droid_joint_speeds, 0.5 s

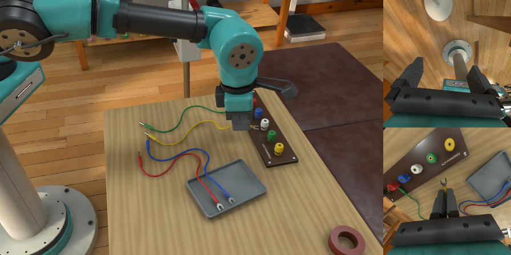R joints -18 73 38 -22 69 19, 855 -35 74, 14 2 -99, 10 -100 -1, 5. L joints -8 15 131 -31 41 33, 456 271 137, 0 0 -100, 0 -100 0, 94. Camera 876 -584 562, -17 71 -68, 97 23 -1

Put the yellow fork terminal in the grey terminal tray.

[0.18, -0.05, -0.01, -0.02, 0.14, 0.52, 1.00, 0.00, 0.00, 0.00, 0.00, 0.00, 0.00, 0.00]
